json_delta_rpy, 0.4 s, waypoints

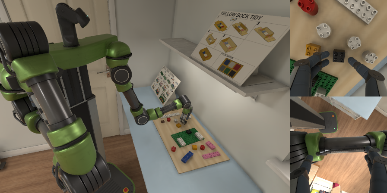R 248 -232 1394, 0 0 -100, 100 0 0, 126, tips 0 -75 146, 12 74 147, -12 74 147. L 339 681 825, 0 0 -100, 9 100 0, 46, tips 0 32 146, 12 -31 147, -12 -31 147. Base. Camera 726 -324 1699, -54 65 -54, 76 65 2

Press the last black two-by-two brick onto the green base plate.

{"right": {"position": {"x": -0.1, "y": 0.1, "z": 0.0}, "rotation": {"roll": 0.0, "pitch": -0.1, "yaw": 0.0}}, "left": {"position": {"x": -0.4, "y": 0.6, "z": -12.0}, "rotation": {"roll": 0.1, "pitch": 0.0, "yaw": 0.0}, "grip": 0.25, "thumb": {"thumb_x": 0.0, "thumb_y": -7.7, "thumb_z": 0.0}, "index": {"index_x": 0.0, "index_y": 7.6, "index_z": 0.0}, "middle": {"middle_x": 0.0, "middle_y": 7.6, "middle_z": 0.0}}}
